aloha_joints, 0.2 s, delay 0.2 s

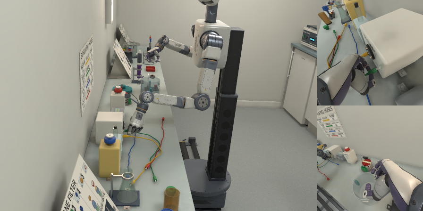R joints -22 46 24 127 90 -67 17, 380 -261 248, -12 70 -71, 98 17 0, 21, tips 17 22 106, 17 72 108, 6 43 74, -10 40 66, -22 39 60. L joints 7 17 9 90 -8 -75 87, 535 444 25, 36 -19 -91, -8 -98 17, 2, tips 20 -34 105, 18 -57 107, 7 -45 62, -10 -44 56, -22 -42 51. Torso joints 780. Base. Camera 508 2150 870, -7 -93 -37, -100 6 6
[0.120, 0.296, 0.151, 1.578, -0.135, -1.318, 1.521, 0.02, 0.020, -0.034, 0.105, 0.018, -0.057, 0.107, 0.007, -0.045, 0.062, -0.010, -0.044, 0.056, -0.022, -0.042, 0.051, -0.377, 0.794, 0.424, 2.212, 1.565, -1.168, 0.291, 0.21, 0.017, 0.022, 0.106, 0.017, 0.072, 0.108, 0.006, 0.043, 0.074, -0.010, 0.040, 0.066, -0.022, 0.039, 0.060, 0.780, 0.000, 0.000, 0.000]

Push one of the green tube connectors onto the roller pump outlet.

[0.149, 0.292, 0.141, 1.553, -0.144, -1.321, 1.521, 0.00, 0.022, -0.059, 0.089, 0.024, -0.033, 0.088, 0.007, -0.045, 0.062, -0.010, -0.044, 0.055, -0.022, -0.042, 0.051, -0.372, 0.796, 0.419, 2.207, 1.565, -1.168, 0.291, 0.22, 0.017, 0.022, 0.106, 0.016, 0.072, 0.108, 0.006, 0.043, 0.075, -0.010, 0.040, 0.066, -0.021, 0.039, 0.060, 0.780, 0.000, 0.000, 0.000]
